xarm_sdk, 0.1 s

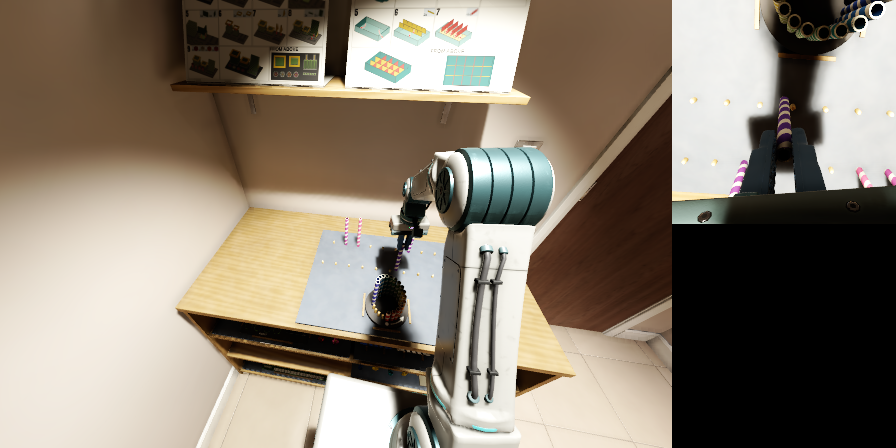R 562 47 989, 0 -1 -100, -20 98 -1, 12. Base. Camera 6 167 1550, 73 15 -66, 20 -98 0
arm.set_servo_cartesian([561.6, 47.4, 988.9, -179.6, 0.2, -168.7])
arm.set_gripper_position(96)
base.move(0.0, 0.0, 0.0)

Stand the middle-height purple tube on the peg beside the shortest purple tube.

arm.set_servo_cartesian([523.8, 88.7, 986.8, -179.7, 0.0, -168.7])
arm.set_gripper_position(75)
base.move(-0.2, 0.0, 0.0)
